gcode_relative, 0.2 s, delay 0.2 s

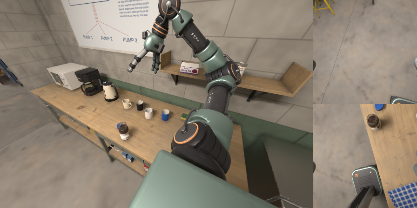R 375 -471 623, 41 15 -90, -22 -94 -26, 126, tips 0 -75 146, 12 74 147, -12 74 147. L 357 509 736, 64 23 -73, 20 -97 -13, 126, tips 0 75 145, 12 -74 147, -12 -74 147. Camera 93 -76 784, 39 -70 -60, -88 -48 0

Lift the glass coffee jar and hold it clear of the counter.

T1 G91 G1 X-1.1 Y0.6 Z-18.4
T2 G91 G1 X0.3 Y-0.3 Z-18.0
